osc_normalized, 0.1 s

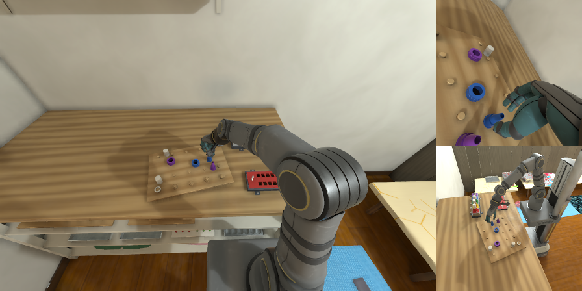R 486 185 64, 0 0 -100, 79 61 0, 29, tips 13 18 105, 20 60 105, 5 60 105. Base. Camera 20 157 583, 70 -2 -72, -3 -100 0

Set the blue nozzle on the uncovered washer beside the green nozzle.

[-0.001, 0.003, -0.044, 0.000, 0.000, 0.000, 0.29, 0.000, 0.000, 0.000, 0.000, 0.000, 0.000, 0.000, 0.000, 0.000, 0.000, 0.000, 0.000]
